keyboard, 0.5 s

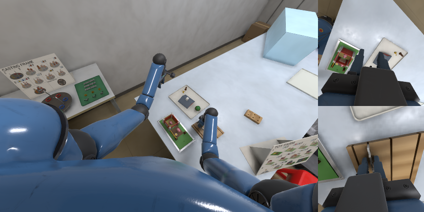R 354 855 337, 0 100 0, 84 0 54, 18. L 13 599 567, 5 99 11, 53 -12 84, 36. Base. Camera 893, 0 85 53, 100 0 0

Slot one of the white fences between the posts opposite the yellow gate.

R> f1 x18
